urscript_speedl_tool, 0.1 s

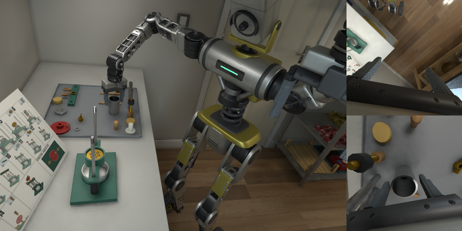R -186 665 995, 0 100 0, -77 0 -63, 72. L 262 204 303, 0 100 0, 68 0 -73, 110. Base. Camera 739, 10 57 81, 99 -17 0

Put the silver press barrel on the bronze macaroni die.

speedl(in_tool([0.002, 0.000, 0.004, 0.00, 0.00, 0.00]), a=5) # right
rq_move(106) # right
speedl(in_tool([0.000, 0.000, 0.000, 0.00, 0.00, 0.00]), a=5) # left
rq_move(0) # left
set_base([0.000, 0.000, 0.00])
